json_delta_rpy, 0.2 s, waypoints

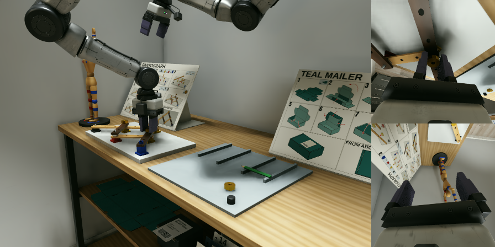R 494 237 396, 15 34 -93, -85 53 6, 94. L 270 246 68, 0 -1 -100, -47 -88 1, 25. Camera -702 146 336, 97 -3 -25, -3 -100 -1

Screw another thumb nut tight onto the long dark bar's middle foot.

{"right": {"position": {"x": -0.4, "y": 0.3, "z": 0.0}}, "left": {"position": {"x": -1.0, "y": 0.0, "z": -1.0}, "rotation": {"roll": 0.0, "pitch": 0.0, "yaw": -27.0}, "grip": 0.00}}
